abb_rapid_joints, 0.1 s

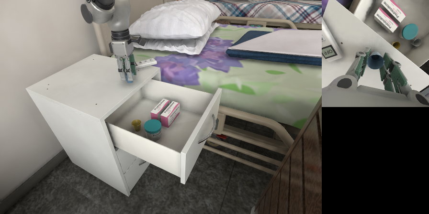R joints 11 80 47 0 52 -31, 984 -286 216, 0 0 -100, -35 94 0, 36. Camera 514 214 568, 42 -65 -63, -86 -50 -6
MoveAbsJ [10.6,80.1,47.4,-0.2,52.4,-30.7], vmax, fine, tool0;
g_MoveTo 36.4;

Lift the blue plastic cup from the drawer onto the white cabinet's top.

MoveAbsJ [10.6,80.2,47.2,-0.1,52.5,-30.8], vmax, fine, tool0;
g_MoveTo 60.5;
